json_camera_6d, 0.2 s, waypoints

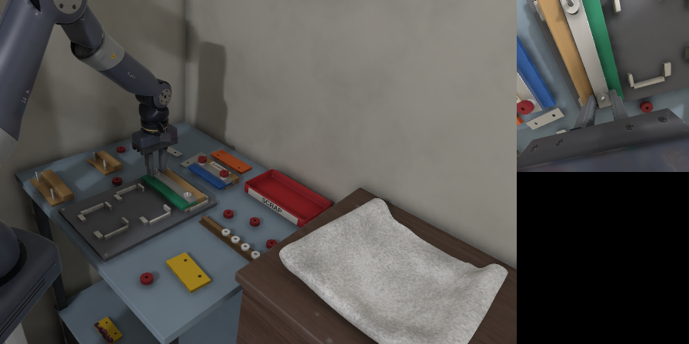R -279 -7 1088, -11 84 53, -68 33 -66, 28. Camera 652, 10 -84 -53
{"arm": {"position": [-0.279, -0.007, 1.088], "rotation": [0.727, 0.432, -0.534, -0.679, 0.332, -0.655], "gripper": 0.028}}

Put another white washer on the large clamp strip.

{"arm": {"position": [-0.279, -0.008, 1.088], "rotation": [0.727, 0.431, -0.534, -0.678, 0.332, -0.656], "gripper": 0.034}}
